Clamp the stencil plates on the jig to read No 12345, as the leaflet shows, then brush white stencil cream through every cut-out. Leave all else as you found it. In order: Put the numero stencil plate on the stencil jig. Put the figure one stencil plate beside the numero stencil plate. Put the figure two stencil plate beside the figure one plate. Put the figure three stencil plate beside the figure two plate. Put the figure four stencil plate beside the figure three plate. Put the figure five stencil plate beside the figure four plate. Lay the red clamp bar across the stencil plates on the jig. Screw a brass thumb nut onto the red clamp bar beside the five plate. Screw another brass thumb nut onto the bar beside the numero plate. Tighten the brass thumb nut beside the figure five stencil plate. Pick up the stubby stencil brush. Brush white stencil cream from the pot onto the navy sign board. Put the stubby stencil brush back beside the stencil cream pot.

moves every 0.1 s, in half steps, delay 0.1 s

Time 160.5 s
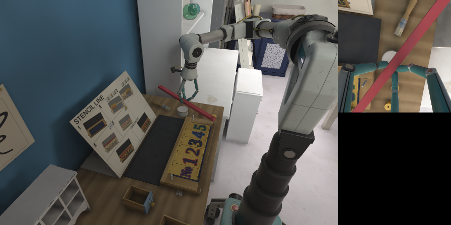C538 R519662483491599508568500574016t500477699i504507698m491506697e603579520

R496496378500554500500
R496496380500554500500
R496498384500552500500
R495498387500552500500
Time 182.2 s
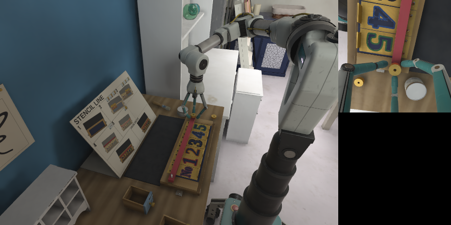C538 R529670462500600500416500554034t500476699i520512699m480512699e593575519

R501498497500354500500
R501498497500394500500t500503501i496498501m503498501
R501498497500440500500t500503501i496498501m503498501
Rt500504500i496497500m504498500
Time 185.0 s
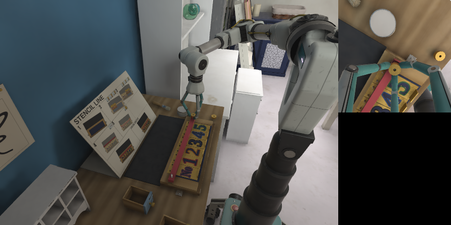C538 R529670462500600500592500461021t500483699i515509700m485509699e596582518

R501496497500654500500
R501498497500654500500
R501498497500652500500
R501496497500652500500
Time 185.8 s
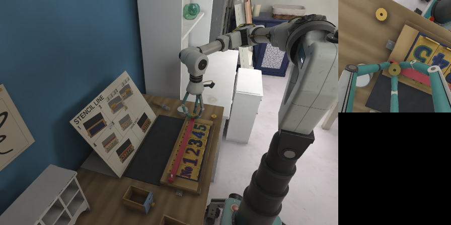C538 R529670462500600500455500411022t500483699i514509700m484509700e597587517

R501498497t500499500i502501500m499501500
Rt500498500
Rt500497500i502501500m498501500
Rt500495500i505502499m496502499
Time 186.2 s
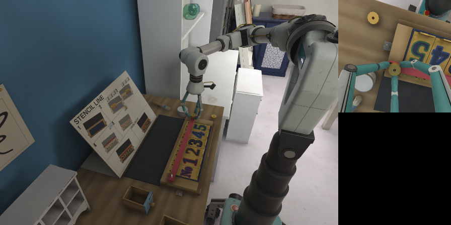C538 R529670462500600500446500416027t500480699i517510700m482510700e598587517

Rt500497500i504502499m497502499
hold
hold
R501496497501476502500
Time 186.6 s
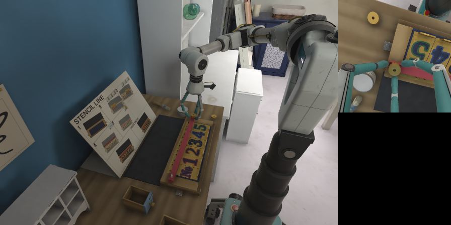C538 R529670462500600500447500416035t500476699i521512699m479512699e598587517

R501496497501430502500
R501498497502388499500
R501498497502362499500
R499498498502352499500e498480505
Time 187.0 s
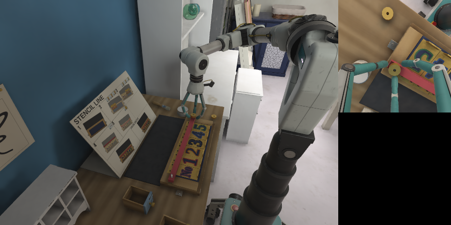C538 R530670462500600500482500402035t500476699i521512699m479512699e598587518

R501498497500348500500
R501496497500348500500
R501498497500348500500
R501498497500348500500
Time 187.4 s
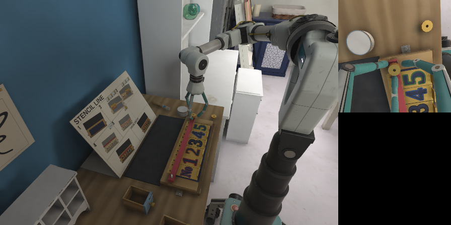C538 R529670462500600500561500421035t500476699i521512699m479512699e596584518

R501498497500348500500e500480504
R501498497500348500500
R501496497500348500500
R501498497500348500500
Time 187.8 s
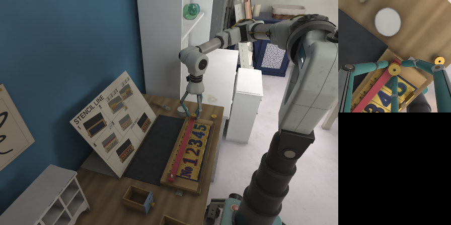C538 R529670462500600500600500493035t500476699i521512699m479512699e596581518

R501498497501348502500
R501498497501348502500e499482503
R501498497501348502500
R499496498502348499500
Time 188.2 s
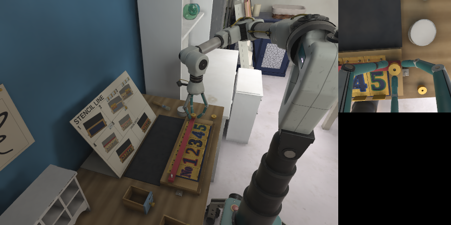C538 R529670462500600500571500570035t500476699i521512699m479512699e595579519

R501498497502346499500
R501498497502346499500
R501498497500348500500
R501496497500348500500e499480503
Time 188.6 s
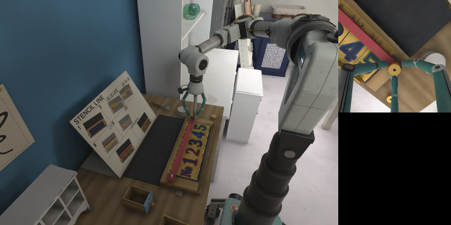C538 R529670462500600500494500600035t500476699i521512699m479512699e594577519

R501498497500348500500
R501498497500348500500
R501498497502348499500
R501498497502348499500t500504500i496498500m503498500
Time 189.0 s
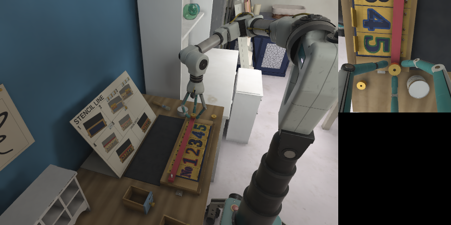C538 R529670462500600500422500562035t500476699i521512699m479512699e593574519

R500498496502348499500
R500498496500372500500t500504500i496498500m503498500
R501498497500418500500t500504500i496497500m503498500
R501498497500460500500t500504500m503498500
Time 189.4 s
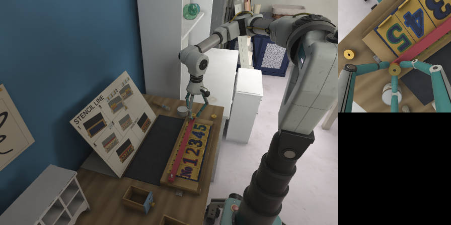C538 R529670462500600500401500488027t500481699i517510699m482510699e592573519

Rt500499500i496498500m499501500
Rt500503499i495497498m504498499
Rt500509497i490493496m511495496
R502498499500508500500t500508497i491494496m510495497e502496499
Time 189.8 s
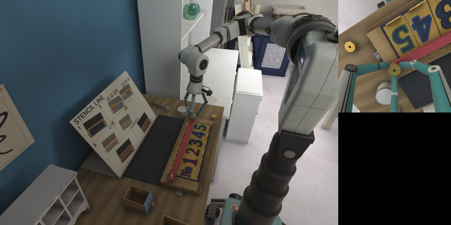C538 R529670461500600500402500478024t500482699i515509699m483509699e592573519

R501496497500548500500t500508498i490493496m510495497e503494501
R501496497500594500500t500508498i488493496m511494497
R501496497500628500500
R501498497500644500500t500509497i487494495m510493496
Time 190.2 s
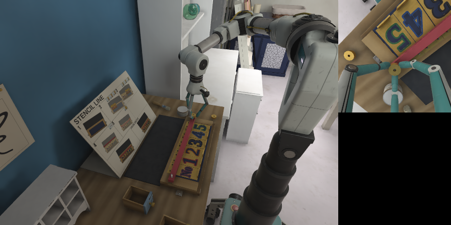C538 R529670462500600500400500507022t500483699i515508699m484509699e592572519

R501498497500650500500i486493495
R501498497500652500500t500509497m511492496
R501496497500654500500t500510497i484492494m512492496
R501496497500652500500t500511497i483492494m513492495e511508502
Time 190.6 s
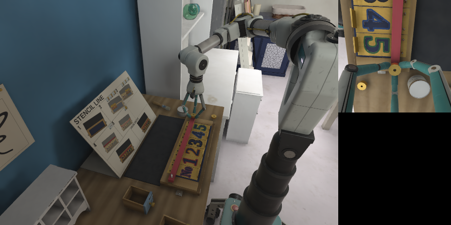C538 R529670462500600500438500578022t500483699i515508699m485509699e593575519

R501496497500652500500t500512496i482491493m514491494
R501496497501652502500
R501498497501654502500
R501496497501654502500i481491493
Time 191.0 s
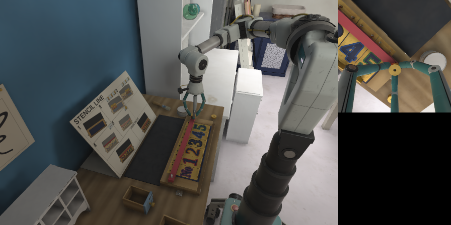C538 R529670462500600500517500599021t500483699i515508699m485509698e594577519

R501496497500652500500e509508501
R501496497500652500500
R501496497500652500500
R501496497500652500500
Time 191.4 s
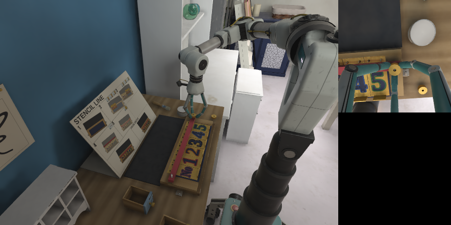C538 R529670462500600500585500552021t500483699i515509699m485509698e594579519

R501496497500652500500
R501498497500652500500
R501496497500654500500e513512501
R503496497501654502500
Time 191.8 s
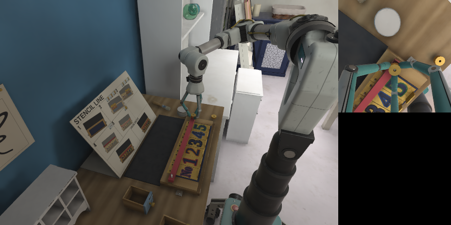C538 R529670462500600500596500471021t500483699i515509699m485509698e595582518

R503496497500654500500
R501496497500652500500
R501496497500652500500e510512498
R501496497500652500500
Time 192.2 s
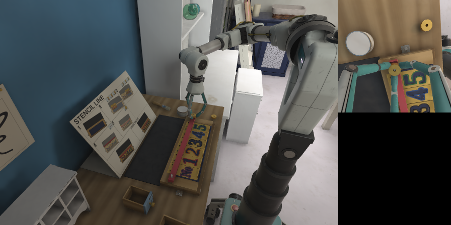C538 R529670462500600500542500409021t500483699i514509699m484508698e597584518

R501498497500652500500
R501498497500644500500t500509497i486494495m512494496
R501496497500606500500t500503499i495498499m504498499
Rt500499500i501500500m499500500
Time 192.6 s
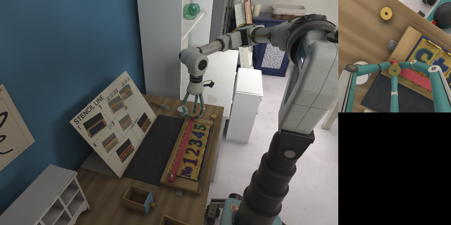C538 R529670462500600500462500408022t500483699i514509699m484509699e597587517

R500496496500524500500t500499500i501500500m499500500
Rt500498500i501501500m498500500
Rt500498500i501501500m498501500
R501498497t500497500i502502500m497501500
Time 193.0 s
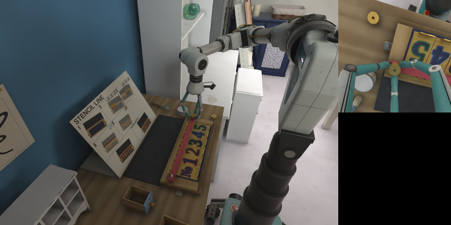C538 R529670462500600500446500416026t500480699i517510700m482510699e598588517

Rm499501500
Ri503502500
Rt500499500m500501500
R501498497500492500500
R501498497501454502500t500499501m499501501e501488504
R501498497501408502500
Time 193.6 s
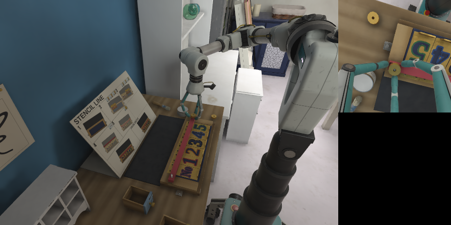C538 R529670462500600500447500415033t500477699i520512700m481511699e598588517

R501498497502372499500t500499500
R501498497502354499500
R501498497502350499500
R499496498500348500500e500480504
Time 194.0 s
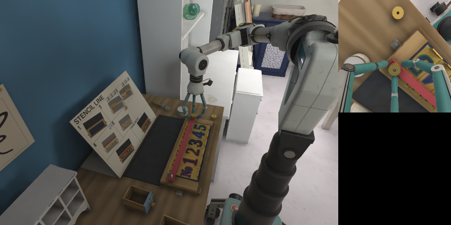C538 R530670462500600500502500400035t500476699i520512700m479512700e597586518

R501496497500348500500
R501498497500348500500
R501498497500348500500
R501498497500348500500e500482504
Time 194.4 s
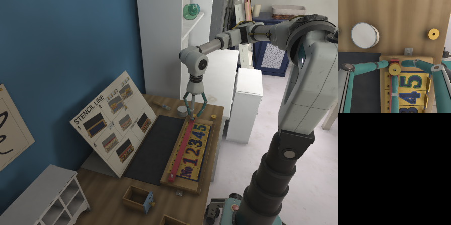C538 R529670462500600500576500435035t500476699i520512700m479512700e596583518

R501498497500348500500
R501498497500348500500
R501498497500348500500
R501498497500348500500e501484504
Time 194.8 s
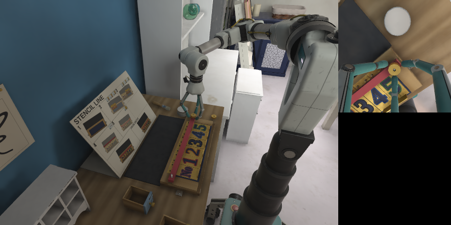C538 R529670462500600500599500514035t500476699i520512700m479512700e595581519

R501498497500346500500
R499496498501346502500
R501498497500348500500
R501496497501348502500e498484501
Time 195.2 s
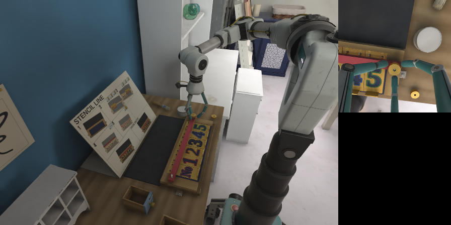C538 R529670462500600500555500584035t500476699i520512700m479512700e594578519

R501498497500348500500
R501498497500348500500
R501498497500348500500
R501498497500348500500e499482503
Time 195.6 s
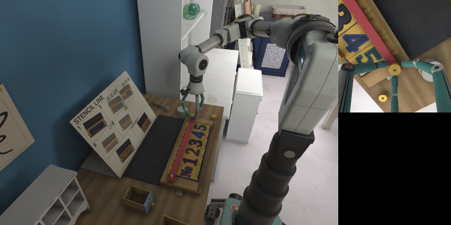C538 R529670462500600500474500596035t500476699i520512700m479512700e594576519

R501498497502348499500
R501496497502348499500t500502501i497498500m503498500
R500498496502348499500t500504501i495497500m505497500
R500498496500354500500t500505500m505497500
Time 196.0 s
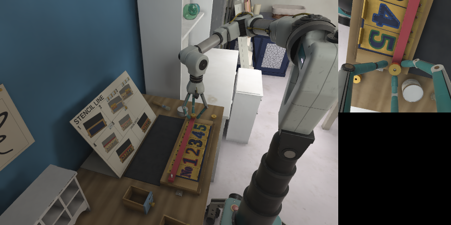C538 R530670462500600500410500544033t500477699i520512700m480512700e592574519

R501498497500394500500t500506500i495497500m505497500
R501498497500440500500t500506500i500499500m501499500
Rt500503499i497497499m505498498
Rt500507497i490493496m512495496
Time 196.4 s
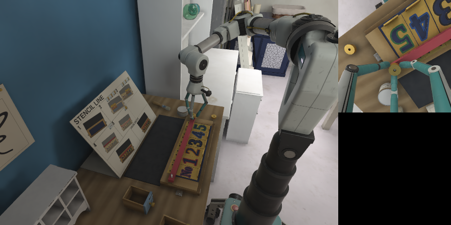C538 R530670462500600500402500481024t500482700i516510700m483508700e592572519

Rt500512495i483489493m519492493
Rt500514495i482489493m520492493
R501496497500526500500i482490493
R500496496500570500500t500508497i487493495m514496495e508498504
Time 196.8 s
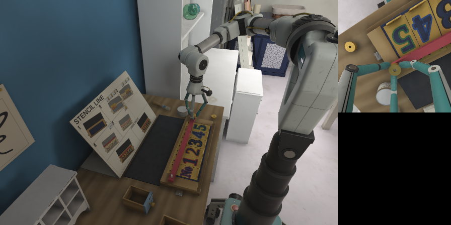C538 R530670462500600500402500478021t500483699i515509699m485507700e592572519

R500496496500612500500t500509497i486492495m515495495
R500496496500638500500t500508497i486493495m514495495
R500496496500648500500i486494495
R501496497500652500500t500510497i484493494m516494494
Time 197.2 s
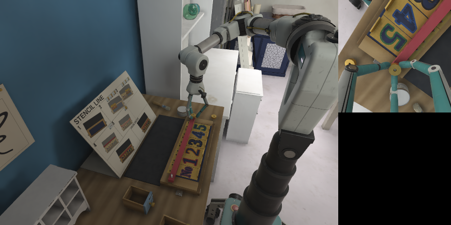C538 R530670462500600500404500526021t500483699i515508699m485508699e592573519

R499496498500652500500t500508497i486494495m514495495
R499496498500652500500t500510497i484493494m516494494e511510502
R499496498501652502500t500509497m514494495
R499496498501654502500t500508498i485494495m513495496
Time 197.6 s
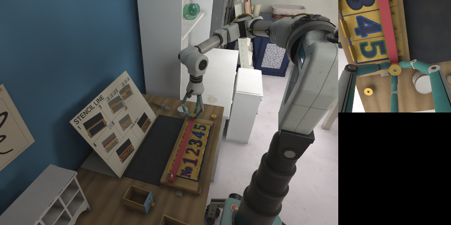C538 R530670462500600500455500589021t500483699i516509699m485508699e593576519

R501496497501654502500t500509498m514495496
R501496497500654500500t500511497i483493494m517494494e511510500
R501496497500652500500t500512496i481492493m518493493
R502498499500652500500t500513496i480491493m519492493
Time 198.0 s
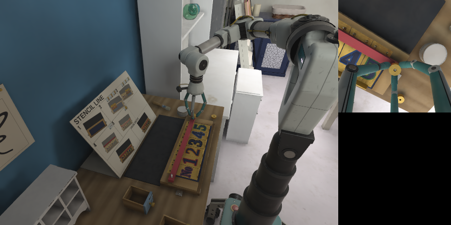C538 R529670461500600500538500593021t500483699i515509699m485508700e594578519

R502496499500652500500t500511497i482493494m517493494
R502496499500652500500t500509497i484494494m515494495
R502496499500652500500t500511496i482493493m517494494e511510500
R502496499500652500500t500513496i480492493m519493493
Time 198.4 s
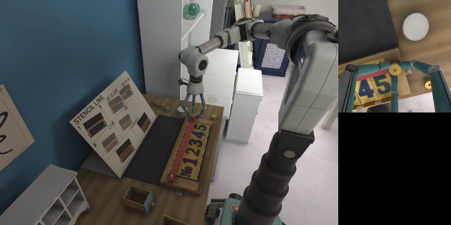C538 R529670461500600500594500533021t500483699i515509699m485508699e595580518

R502496499500654500500
R503496497500654500500t500512496
R503496497500654500500
R503496497500652500500e510512498
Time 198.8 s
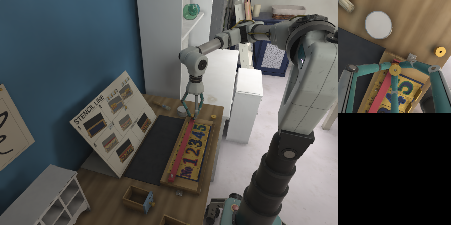C538 R529670462500600500587500451021t500483699i515509699m485508699e596583518

R503496497500652500500
R503496497500652500500
R503496497500652500500
R502496495500652500500e508514499
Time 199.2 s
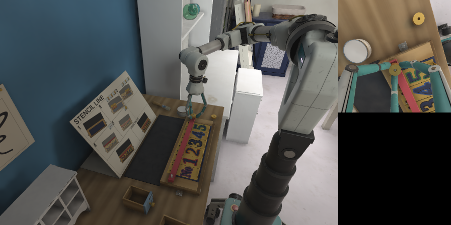C538 R529670462500600500521500402021t500483699i515509699m485508699e597585518

R502496495500626500500
R502496495500582500500
hold
R500496496500514500500
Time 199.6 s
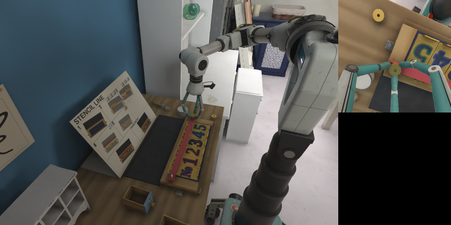C538 R529670462500600500451500413021t500484699i515509699m485508699e598587517

hold
hold
Rt500508498i485494495m515495495
Rt500503499i495498498m505498498
Rt500499500i501500500m499500500
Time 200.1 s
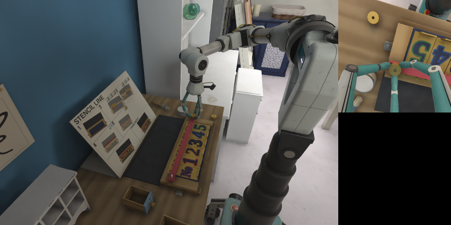C538 R529670462500600500446500416023t500483699i516509699m484508699e598588517

Rt500499500i501501500m499501500
Rt500499500i501501500m499501500
Rt500498500i502502500m499502500
Rt500496500i504502500m496503500
Rt500495500
Rt500497500
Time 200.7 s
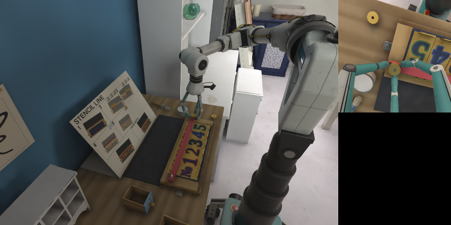C538 R529670462500600500446500416032t500478699i519512700m481511700e597587517

hold
R501496497
R503482497500498500500
R504466499500496500500t500499500i501501500m499501500
R511456502500484500500
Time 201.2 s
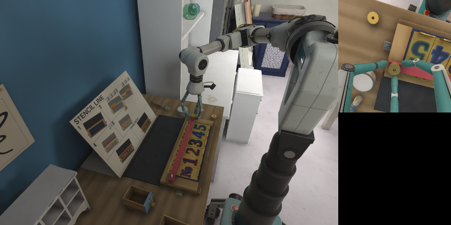C538 R529669462500600500447500415035t500476699i521512700m479512700e598587517

R519458506500472500500
R533470509500450500500
R546484515500430500500
R558492519502410499500
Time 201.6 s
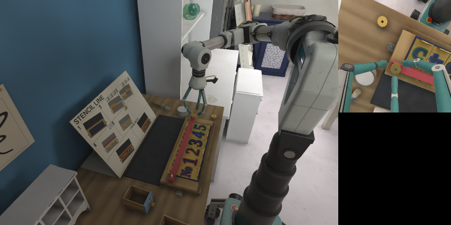C538 R533663463500600500462500407037t500475699i522513700m478513700e600584519

R567496525500396500500
R575498526500382500500e583460512
R581498528500376500500
R579498529500376500500
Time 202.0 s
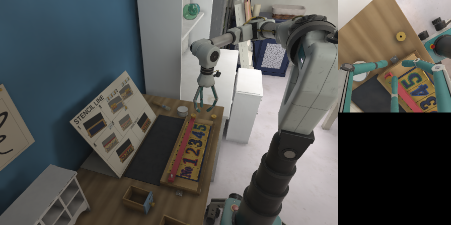C538 R543663467500600500519500402037t500475699i522513700m478513700e611580521

R574498526500384500500
R564502523501398497500
R553508517502414499500
R538528511502438499500
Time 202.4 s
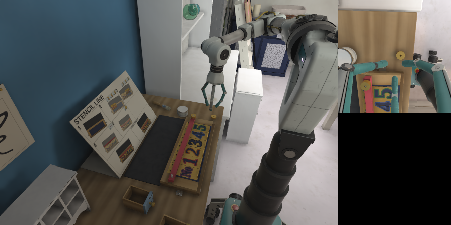C538 R555663472500600500574500432037t500475699i522513700m478513700e625574522

R525546506500460500500
R513554501
R506548500
R503532497
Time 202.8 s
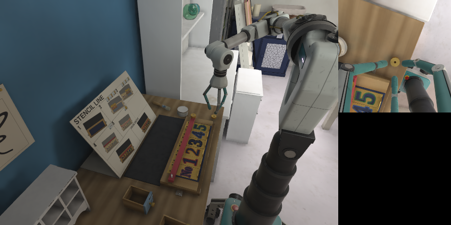C538 R559670473500600500587500451037t500475699i522513700m478513700e629573521

hold
hold
hold
hold
R502510499
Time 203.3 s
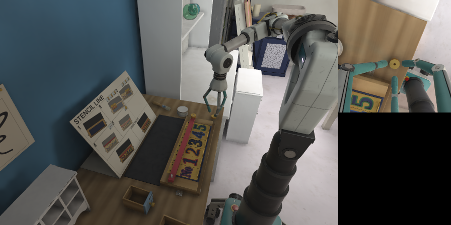C538 R559673473500600500587500451037t500475699i522513700m478513700e629575521

R500522500
R500534500
R499538498
R501534497
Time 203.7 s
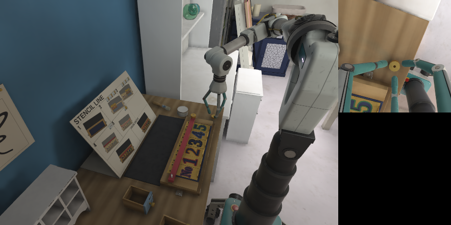C538 R559677474500600500587500451037t500475699i522513700m478513700e628576521

R501526497
R501514497
R501506497
R501502497
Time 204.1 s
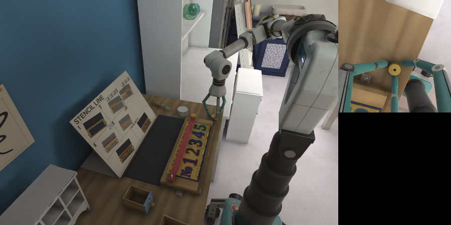C538 R559682474500600500587500451037t500475699i522513700m478513700e627578521

hold
hold
Rt500504500i496497500m505497500
hold
Rt500504500i495497500m505497500
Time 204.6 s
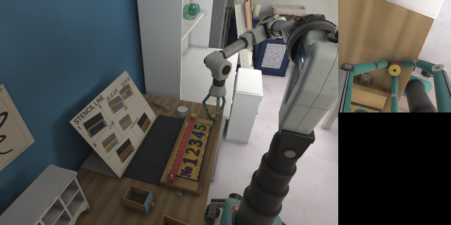C538 R559682474500600500587500451035t500476699i521512700m479512700e627578521

Rt500504500i495497500m505497500
Rt500504500i495497500m505497500
Rt500504501i499500500m501500500
Rt500503499i495497498m505497498
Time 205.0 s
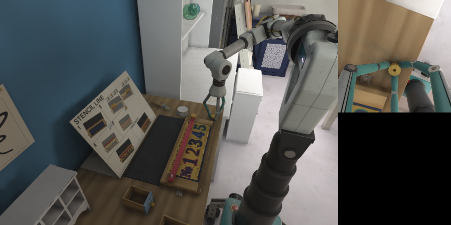C538 R559682473500600500587500451024t500481700i516509700m484509700e627578521

Rt500508497i488493495m512493495
Rt500512495i482489493m519489493
Rt500513496i481490493m519489493
Rt500512496i482491493
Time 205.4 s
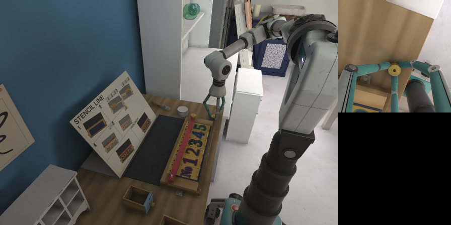C538 R559682474500600500587500451021t500483699i515508699m485508700e627578521

hold
hold
R501478497
R501454497
R500420496502498499500
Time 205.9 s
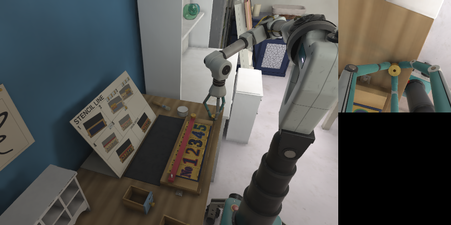C538 R559682474500600500587500451021t500483699i515508699m485508700e627578521

R497398492500496500500
R491398480502480499500e500470504
R482414464500458500500e478482504
R468446437499428498500i482492493e438504506
